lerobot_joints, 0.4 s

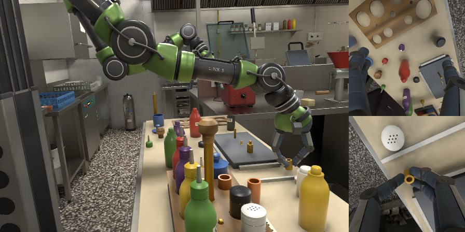R joints 4 37 42 -15 -40 -157, 733 -281 948, 0 0 -100, -95 32 0, 6, tips 0 -11 144, 12 13 146, -12 12 146. L joints 2 17 101 23 -84 148, 609 198 1107, 0 0 -100, 83 -56 0, 126, tips 0 75 145, 12 -74 147, -12 -74 147. Torso joints 813. Base. Camera 366 -873 1238, 9 97 -23, 99 -11 -5
{"right_j1.pos": 3.8, "right_j2.pos": 36.7, "right_j3.pos": 42.0, "right_j4.pos": -14.6, "right_j5.pos": -40.4, "right_j6.pos": -157.0, "right_grip.pos": 5, "right_thumb_x.pos": 0.0, "right_thumb_y.pos": -11.2, "right_thumb_z.pos": 144.1, "right_index_x.pos": 11.5, "right_index_y.pos": 12.7, "right_index_z.pos": 146.2, "right_middle_x.pos": -11.5, "right_middle_y.pos": 11.9, "right_middle_z.pos": 146.2, "left_j1.pos": 2.1, "left_j2.pos": 16.9, "left_j3.pos": 100.6, "left_j4.pos": 22.5, "left_j5.pos": -83.7, "left_j6.pos": 148.0, "left_grip.pos": 100, "left_thumb_x.pos": 0.0, "left_thumb_y.pos": 75.2, "left_thumb_z.pos": 145.4, "left_index_x.pos": 11.5, "left_index_y.pos": -74.1, "left_index_z.pos": 146.5, "left_middle_x.pos": -11.5, "left_middle_y.pos": -74.1, "left_middle_z.pos": 146.5, "t1.pos": 813.4, "forward.pos": 0.0, "left.pos": 0.0, "turn_left.pos": 0.0}

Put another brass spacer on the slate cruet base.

{"right_j1.pos": -1.8, "right_j2.pos": 30.9, "right_j3.pos": 61.6, "right_j4.pos": -15.7, "right_j5.pos": -55.2, "right_j6.pos": -154.7, "right_grip.pos": 0, "right_thumb_x.pos": 0.0, "right_thumb_y.pos": -3.7, "right_thumb_z.pos": 140.8, "right_index_x.pos": 11.5, "right_index_y.pos": 4.7, "right_index_z.pos": 143.2, "right_middle_x.pos": -11.5, "right_middle_y.pos": 4.8, "right_middle_z.pos": 143.5, "left_j1.pos": 2.1, "left_j2.pos": 16.9, "left_j3.pos": 100.6, "left_j4.pos": 22.6, "left_j5.pos": -83.7, "left_j6.pos": 148.0, "left_grip.pos": 100, "left_thumb_x.pos": 0.0, "left_thumb_y.pos": 75.2, "left_thumb_z.pos": 145.4, "left_index_x.pos": 11.5, "left_index_y.pos": -74.1, "left_index_z.pos": 146.5, "left_middle_x.pos": -11.5, "left_middle_y.pos": -74.1, "left_middle_z.pos": 146.5, "t1.pos": 813.5, "forward.pos": 0.0, "left.pos": -0.1, "turn_left.pos": 0.0}
